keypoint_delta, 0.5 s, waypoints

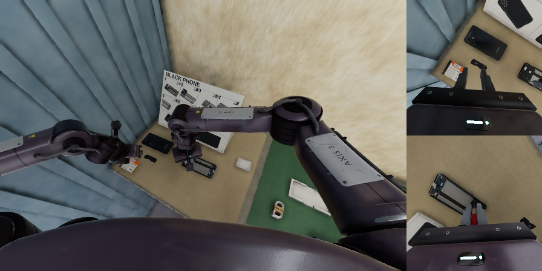R -62 607 286, 0 100 1, -96 0 -29, 10. L -286 542 304, 0 89 45, 100 0 0, 30. Base. Head 5 54. Camera 1513, 0 81 59, 100 0 0

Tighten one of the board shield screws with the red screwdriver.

R500496500483500507517500493 L499500500502500501502501501 B500500500 E501500
